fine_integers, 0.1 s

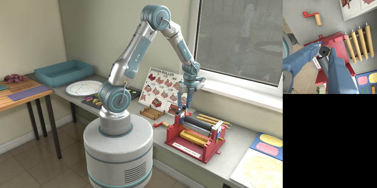R 29 -477 191, 0 1 -100, -33 -94 -1, 34. Base. Camera -828 380 838, 77 -48 -43, -53 -85 0
2947,-47735,19065,-30924,5233,6,3381,0,0,0

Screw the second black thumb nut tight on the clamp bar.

3826,-47812,19051,-31244,-2814,-104,3381,-4,-2,-2
